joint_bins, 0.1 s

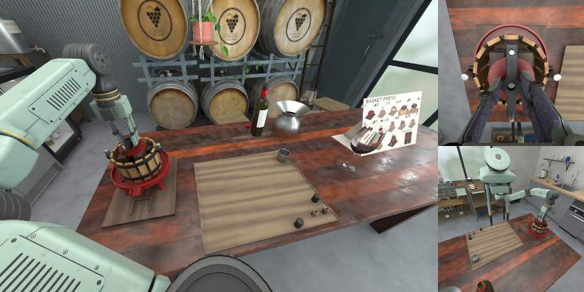R joints -81 110 75 81 71 107 -17, 656 323 237, 0 0 -100, 19 -98 0, 30. Torso joints 614. Base. Head 0 40. Camera 241 0 554, 77 0 -64, 0 -100 0

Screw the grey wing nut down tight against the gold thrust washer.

128 127 127 128 130 129 144 43 128 128 128 128 128 128
